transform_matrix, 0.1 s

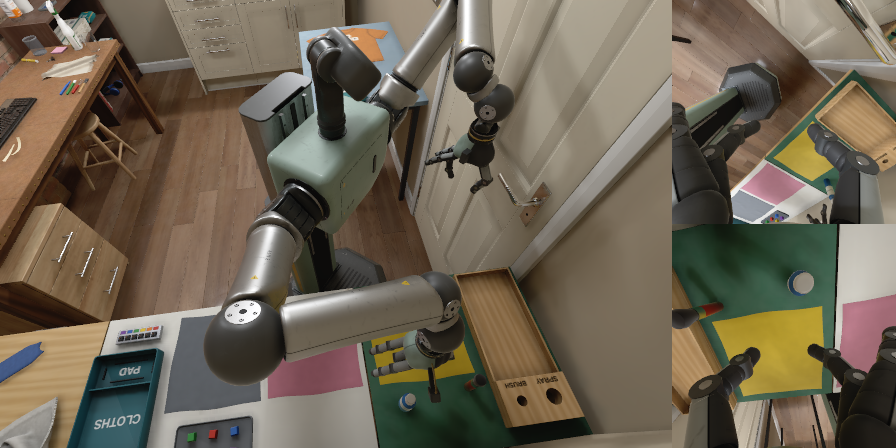R 456 -279 144, 1 0 -100, -81 -59 0, 55, tips 0 -37 145, 23 103 129, 0 35 147, -23 103 129. L 355 162 275, -1 1 -100, 97 -26 -1, 54, tips 0 37 145, 23 -103 129, 0 -35 147, -23 -103 129. Base. Camera 426 -495 917, -36 46 -81, 83 55 -6
right matrix: 0.588 -0.809 0.005 0.456 -0.809 -0.588 -0.001 -0.279 0.004 -0.004 -1.000 0.144; gripper: 0.055; thumb: 0.000 -0.037 0.145; index: 0.023 0.103 0.129; middle: 0.000 0.035 0.147; ring: -0.023 0.103 0.129
left matrix: 0.261 0.965 -0.010 0.355 0.965 -0.261 0.008 0.162 0.005 -0.012 -1.000 0.275; gripper: 0.054; thumb: 0.000 0.037 0.145; index: 0.023 -0.103 0.129; middle: 0.000 -0.035 0.147; ring: -0.023 -0.103 0.129
base: 0.000 0.000 0.000

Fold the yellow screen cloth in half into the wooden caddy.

right matrix: 0.588 -0.809 0.006 0.456 -0.809 -0.588 0.001 -0.279 0.003 -0.005 -1.000 0.144; thumb: 0.000 -0.038 0.145; index: 0.023 0.102 0.129; middle: 0.000 0.035 0.146; ring: -0.023 0.102 0.129
left matrix: 0.261 0.965 -0.010 0.355 0.965 -0.261 0.009 0.161 0.006 -0.012 -1.000 0.275; gripper: 0.055; thumb: 0.000 0.038 0.145; middle: 0.000 -0.036 0.147
base: 0.003 0.000 0.033
